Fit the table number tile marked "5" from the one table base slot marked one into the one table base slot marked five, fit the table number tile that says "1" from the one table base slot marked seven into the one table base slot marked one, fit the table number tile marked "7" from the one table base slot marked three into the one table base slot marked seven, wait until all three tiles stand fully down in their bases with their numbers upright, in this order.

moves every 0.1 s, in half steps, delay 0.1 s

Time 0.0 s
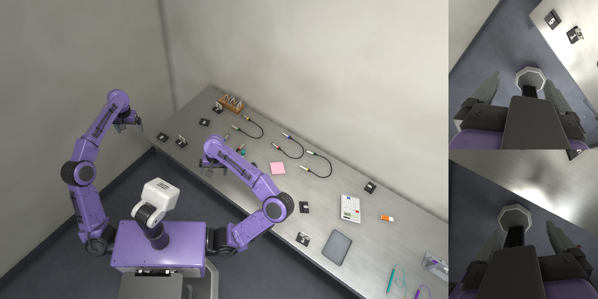C556 R501771397500600500600500499094e558718335 L400761446500600500600500499094e379718365

hold
B503500504
B510500514
B520501529
R497502506 L497504506 B530501543
L493506507 B539502554
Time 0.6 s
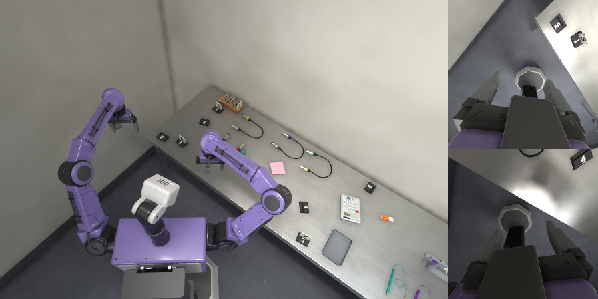C556 R496771405500600501600500505094e557718344 L392760447500600500600500505094e376718366

R495502507 B546503564
B551503571
L496500499 B553503574
B553504575
B552504575
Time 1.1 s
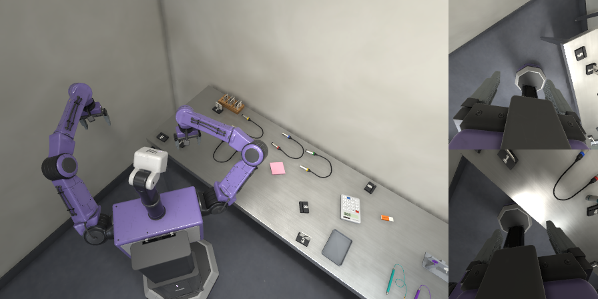C556 R466771438500600500596500529094e541718391 L355761454500600500596500529094e361718371

B549503567
B543503558
B535502549
L504496497 B526501537
B517501522
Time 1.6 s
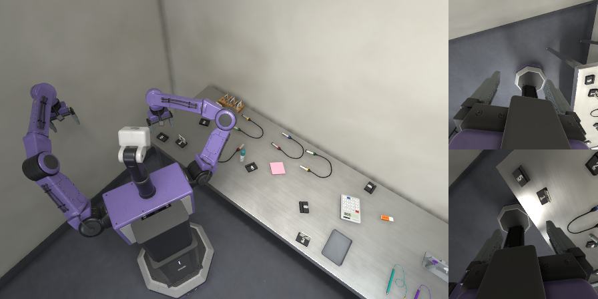C556 R432772461500600500587500550094e515718434 L321761451500600500587500550094e345718371

R505498495 L506496497
R506498497 L508496499
hold
L504498499
hold
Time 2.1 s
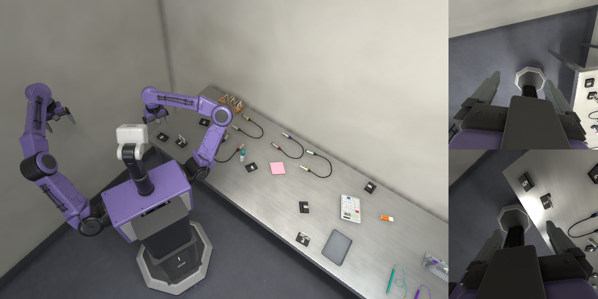C556 R429771462500600500585500552094e510718440 L318760450500600500586500552094e342718371

hold
R500500500
hold
hold
hold
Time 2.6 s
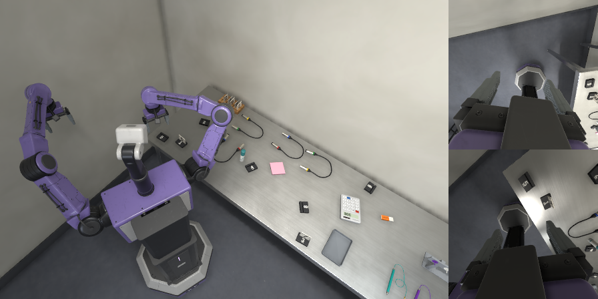C556 R429771463500600500585500552094e510718440 L318761450500600500585500552094e342718371

hold
R513516508500496500460e517520518
R531536518500490500460e535546536
R555562531500484500460e558584557
R570582541500482500476e571616563
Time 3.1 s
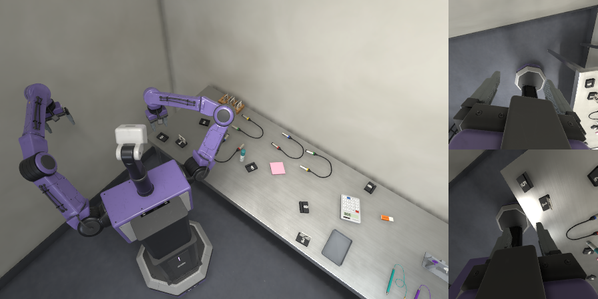C556 R432775464500600500583500555042e513722443 L318761450500600500585500552094e342718371

R577590546500480500500e575636558
R577590546500480500500e570638541
R570582541500480500500e557620520
R562574536502480498500
R551562529502480498500
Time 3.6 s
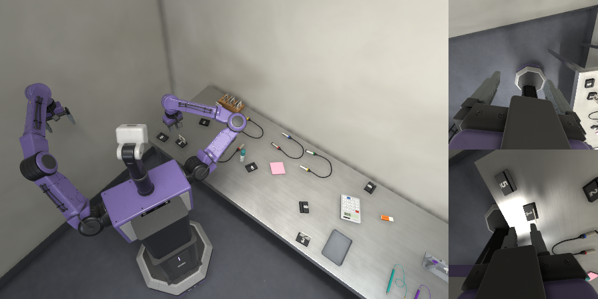C556 R448794474499600499574501567030e528749454 L318761451500600500585500552094e342718371

R539550523502484498500
R524540513500488498500
R511532507
R502520502
R500508500
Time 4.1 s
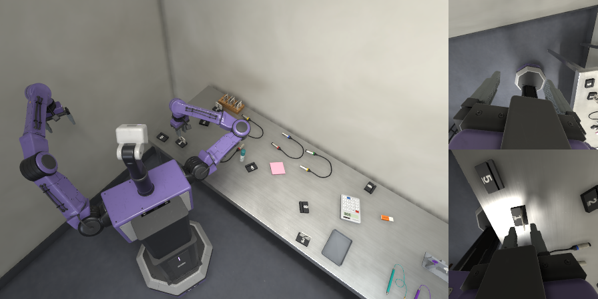C556 R455804478500600500567500574030e534761452 L318761451500600500585500552094e342718371

hold
hold
hold
R498512498
R498528498
R498544498
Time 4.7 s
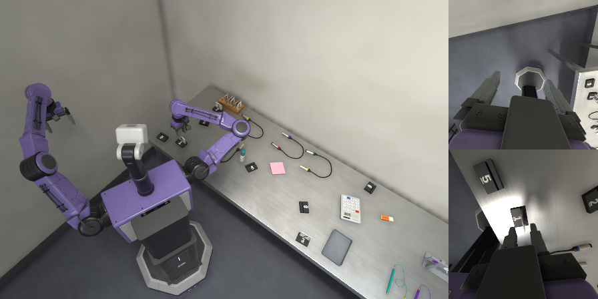C556 R455806478500600500567500574030e534761452 L318761450500600500585500552094e342718371

R500550498
R500546498
R500538498
R500522500
hold
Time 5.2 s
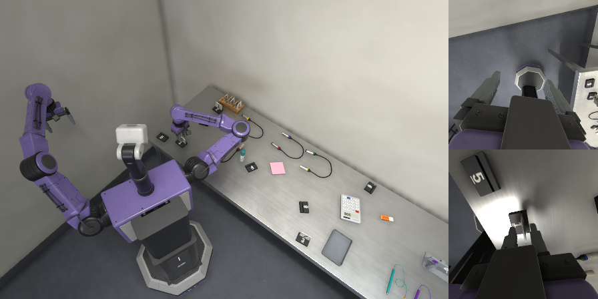C556 R455816477501600500567500574030e534764453 L318761451500600500585500552094e342718371

hold
hold
R500500500500500502470
hold
hold
hold
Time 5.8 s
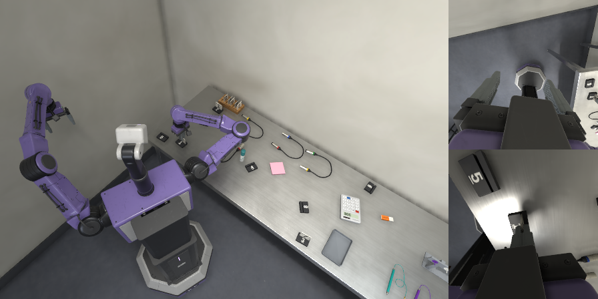C556 R455816478500600500567500574002e535765452 L318761451500600500585500552094e342718371

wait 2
R500478498
R498454500
R486422504500498500500
R471406510500494498500
R438412521500492498500e438416531
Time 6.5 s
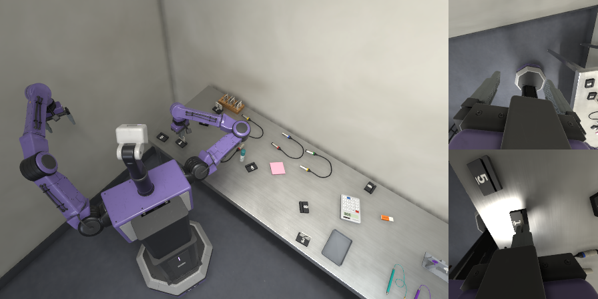C556 R454807478499600500566500575002e532759453 L318761451500600500585500552094e342718371

R407436531500492498500e413410540
R390472535500490500500
R390500535500490502500
R409528529501488504500
R431546524503490504500
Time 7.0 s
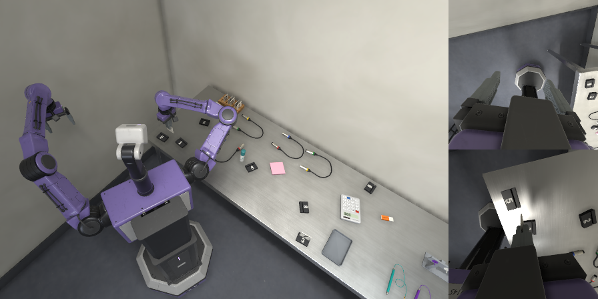C556 R436797484502600499562500579002e515744461 L318761451500600500585500552094e342718371

R460556516503490504500
R479556509502492502500
R492546503
R498532500
R500520500
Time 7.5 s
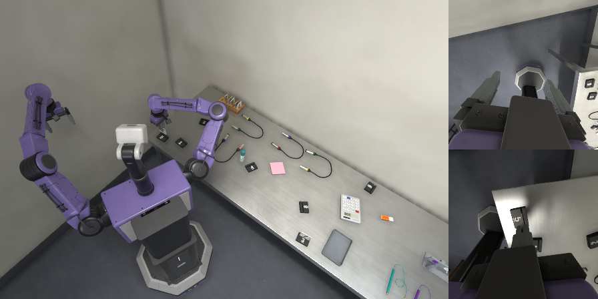C556 R426808487500600500556500583002e506745466 L318761451500600500585500552094e342718371

hold
hold
hold
hold
R500504500500498500500
R500510500
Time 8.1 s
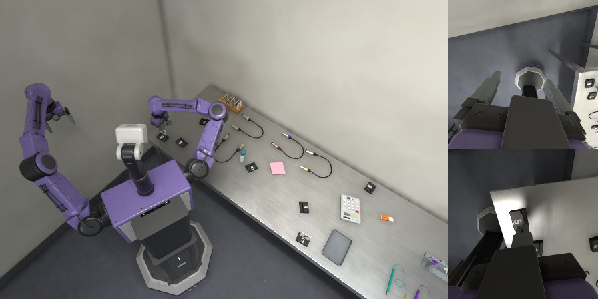C556 R426810487500600500556500583002e506746466 L318761451500600500585500552094e342718371

R500512500e501510504
R500512498e503512504
R500512498
R500512500
R500512500
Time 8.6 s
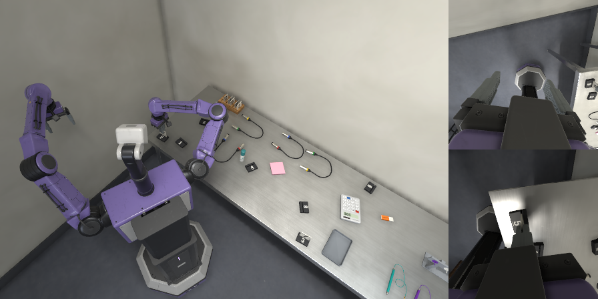C556 R426813487500600500555500583002e506747467 L318761451500600500585500552094e342719371

R500512500
R502512500
R502510500
R500510500
R500510500
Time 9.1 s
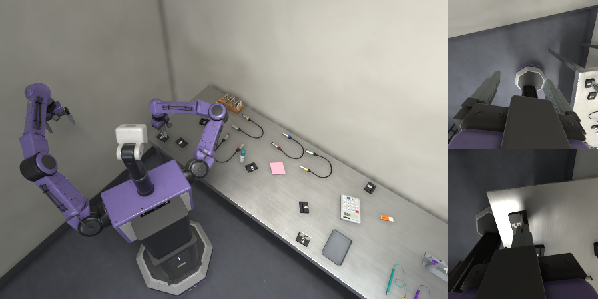C556 R426816487500600500555500583002e506748467 L318761451500600500585500552094e342719371

R500508500
R500504500
hold
hold
R500502500498500500528
hold
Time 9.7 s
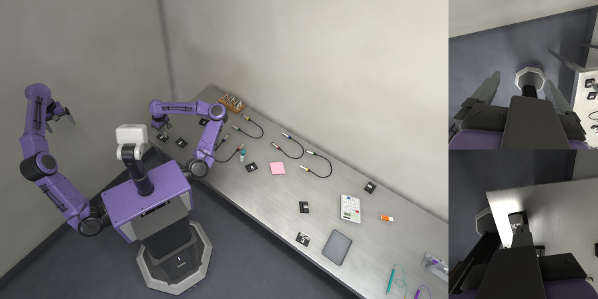C556 R426816487500600500555500583002e506749467 L318761450500600500585500552094e342719371

R500500500
R500494500
R500478500
R504460501
R525446517
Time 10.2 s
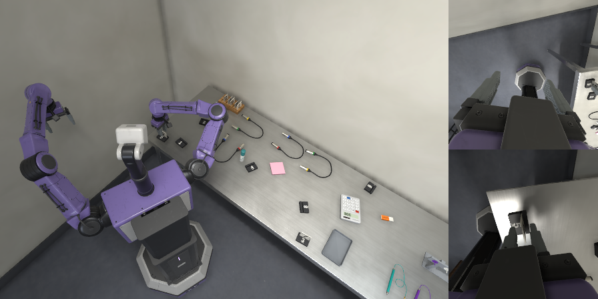C556 R426814487500600499555500583030e506747467 L318761451500600500585500552094e342719371

R552444537500502500500
R581458557e558518480
R601474571500504500500e566536481
R612490577
R614498581500504498500
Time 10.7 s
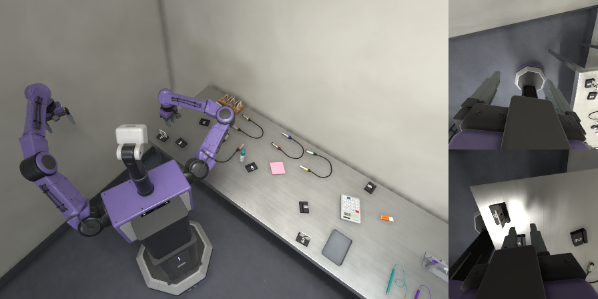C556 R440805498499600500556501583030e515749463 L318761450500600500585500552094e342719371

R612500579502504498500
R612500579502504498500
R614500579502504498500
R614502581500504498500
R614502581500504498500
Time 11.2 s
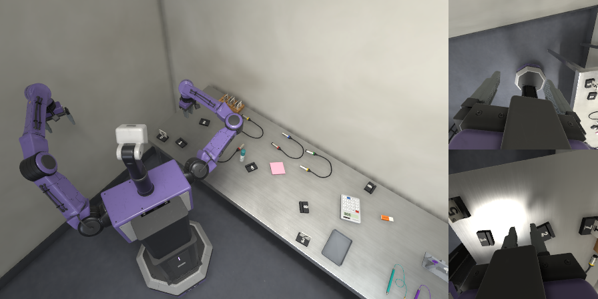C556 R465805515500600500559500581030e526757459 L318761450500600500585500552094e342718371

R612500581500504498500e508516497
R612500579502506498500e502514502
R610500578e495510507
R605500572502504500500
R596500565502504500500
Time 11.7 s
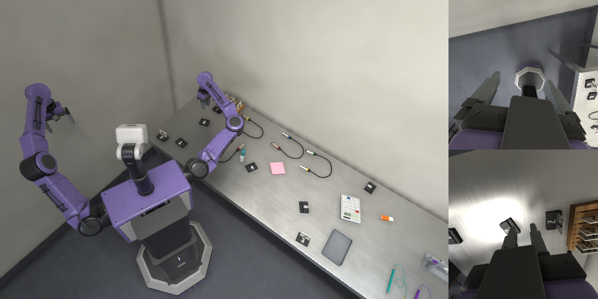C556 R490805533500600499561501579030e527760458 L318761451500600500585500552094e342718371

R585500559
R572500551502504498500
R558502542
R545506532502504498500
R527512520
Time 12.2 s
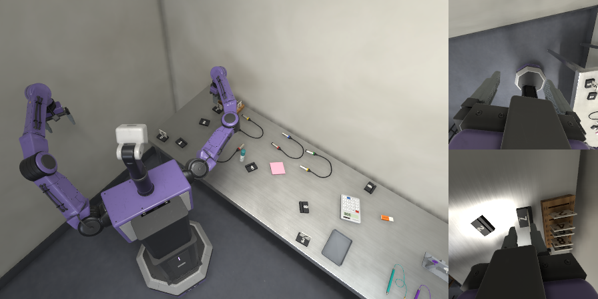C556 R507805545499600499564501577030e522759462 L318761451500600500585500552094e342718371

R514518510
R503516504
hold
hold
hold
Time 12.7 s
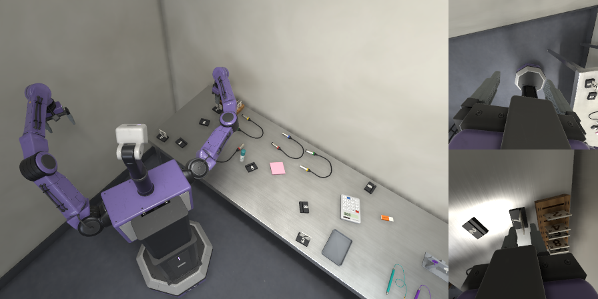C556 R509808547500600500564500577030e520759464 L318761451500600500585500552094e342718371

R500508498
R498520498500498500500
R496532499
R496536499
R498534498
R500528498
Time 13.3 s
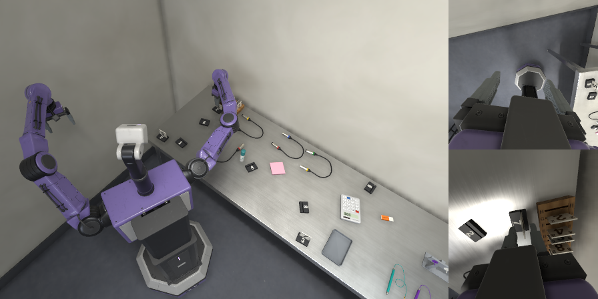C556 R508813546500600500564500577030e521761464 L318761451500600500585500552094e342718371

hold
R500508498
R500502500
hold
hold
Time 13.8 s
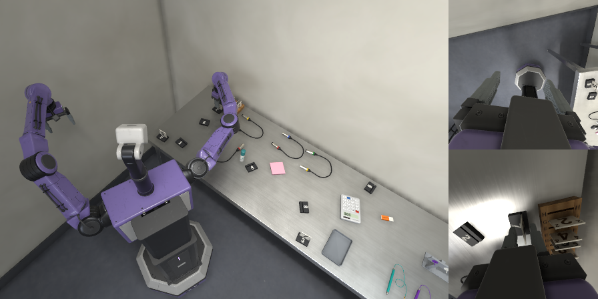C556 R508817546500600500564500577030e522762463 L318761451500600500585500552094e342718371

R500498500500500500470
hold
hold
hold
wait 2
R500478500
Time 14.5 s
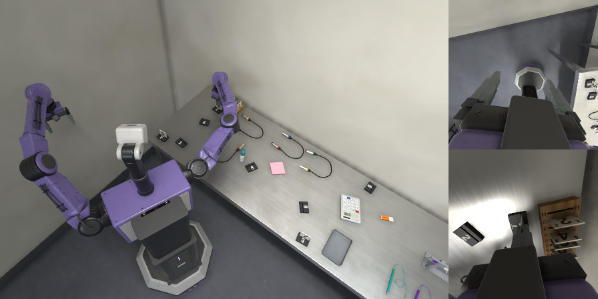C556 R508816546500600500564500577002e521762463 L318761451500600500585500552094e342718371

R497452496
R488420486
R473404467e514480486
R451414438
R431438413498502500500
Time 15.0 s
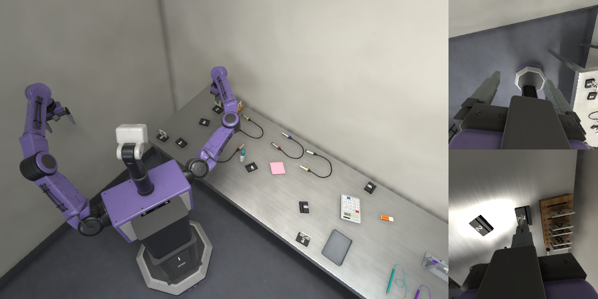C556 R506803543500600501564500577002e523759462 L318761451500600500585500552094e342718371

R419466394
R412486387
R409498383
R409500383498502500500
R409500381
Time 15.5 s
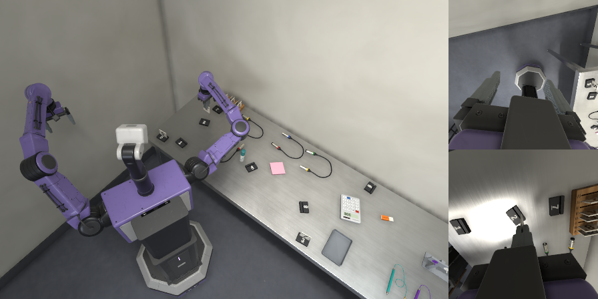C556 R487796520500600501564499576002e533762453 L318761451500600500585500552094e342719371

R409500381
R409500383496502501500
R411502385
R414506391
R421514398498502502500e491488507
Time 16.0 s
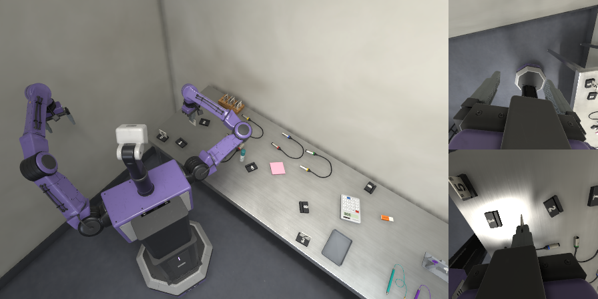C556 R466797492501600501566499575002e536763451 L318761451500600500585500552094e342718371

R434528414e489492510
R448542430e489498510
R465552454e493504507
R480554474
R490546489
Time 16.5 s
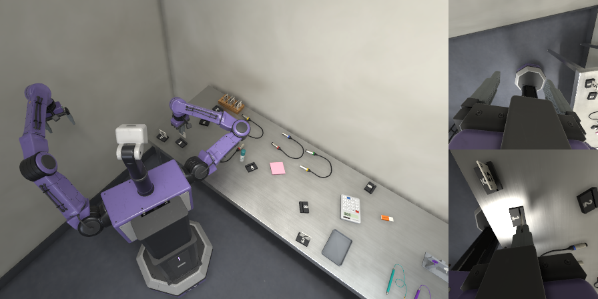C556 R455804479500600500566499575002e534761453 L318761450500600500585500552094e342718371

R497534494500502500500
R500520498
R500510500
R500504500
hold
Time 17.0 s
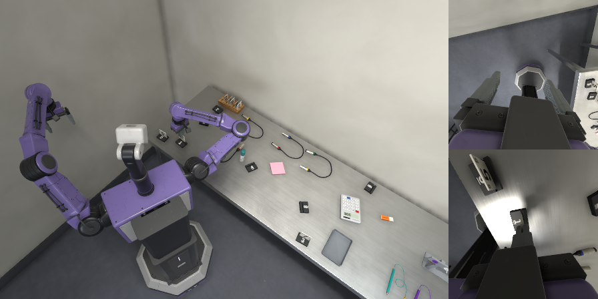C556 R454810478500600500567500574002e534763453 L318761451500600500585500552094e342718371

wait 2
R500502500
R500506500
R500510500
R500512500
R500512500
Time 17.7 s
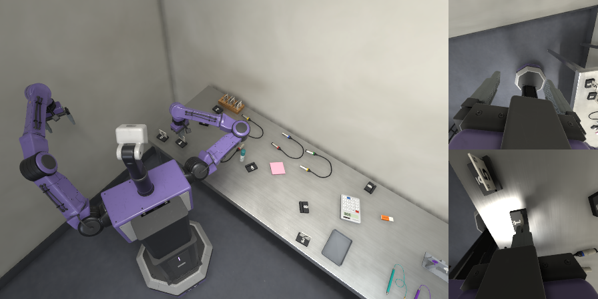C556 R454811478500600500567500574002e534764453 L318761451500600500585500552094e342718371

R500512500
R500512498
R500512500
R500512500
R500512500
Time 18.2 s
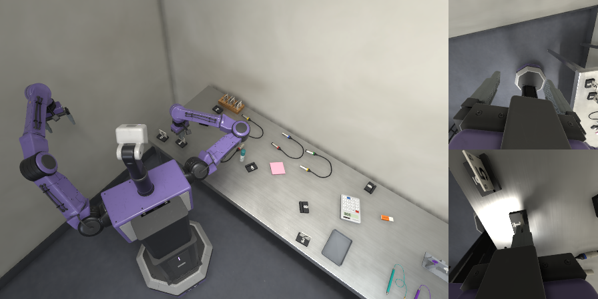C556 R454814478500600500567500574002e534764453 L318761451500600500585500552094e342718371

R500512500
R500510500
R500508500
hold
hold
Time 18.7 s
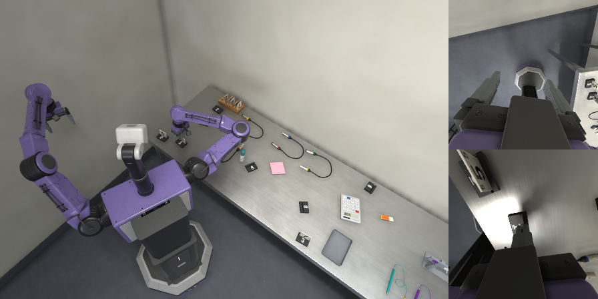C556 R454816478500600500567500574002e534765453 L318761451500600500585500552094e342718371

R500502498498500500528
R500500498
R500498500
R500494500
R500482500
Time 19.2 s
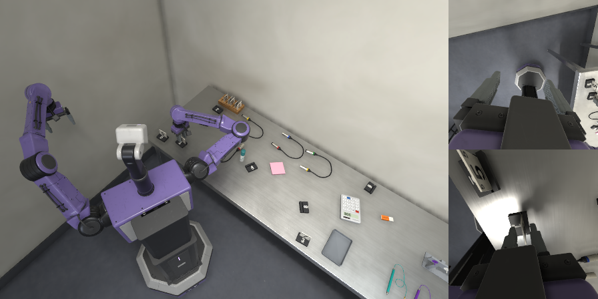C556 R454816478500600499567500574030e534765453 L318761451500600500585500552094e342718371

R500468500
R500444500
R500426500
R500416500
R500416500
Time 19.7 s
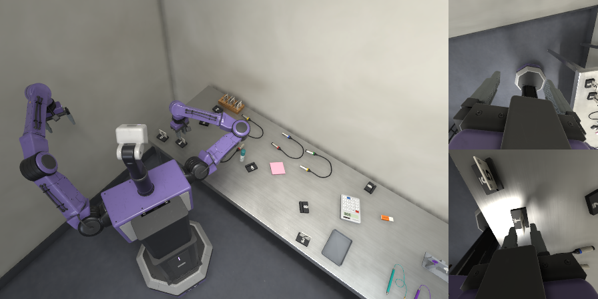C556 R455806478500600500567500574030e534762453 L318761451500600500585500552094e342718371

R500424500
R500436500
R500460500
hold
R500496500
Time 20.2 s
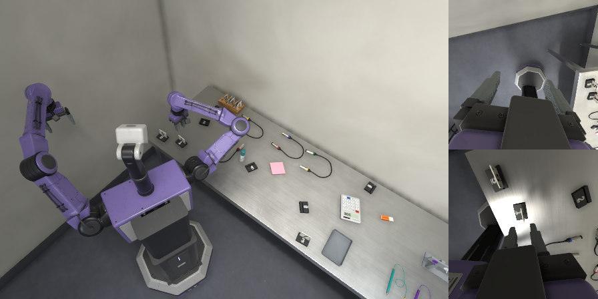C556 R454792478500600500567500574030e532756452 L318761450500600500585500552094e342718371

hold
hold
B499500497
B497500490
B495500480
L504498499 B492500469
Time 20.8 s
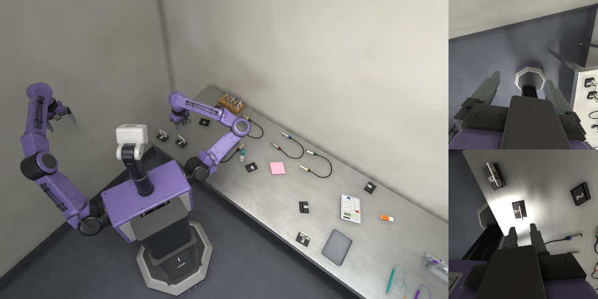C556 R457792477500600499568500573030e534755451 L320761453500600500587500550094e343718372

L504498501 B489500459
R504500497 B487501450
R504498497 B485501443
L502500500 B483501436
B482501431
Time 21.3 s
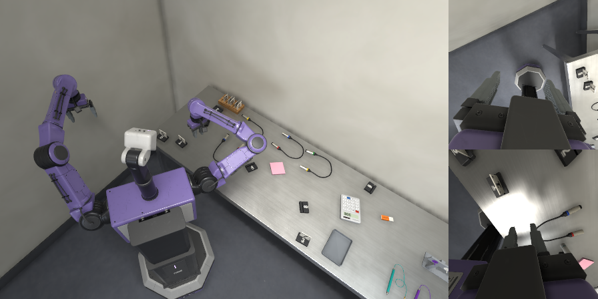C556 R483792465500600499581500559030e551755427 L343761467500600500594500533094e350719383

B481501426
R502500498 B481501422
B480501421
B481502421
B481502423
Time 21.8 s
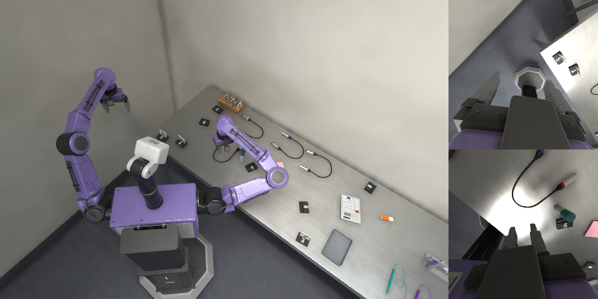C556 R516792438500600499594500534030e571756383 L383761480500600500600500505094e364719397

B482501428
B484501435
B486501440
R496500503 B487501446
R498500502 B489501456
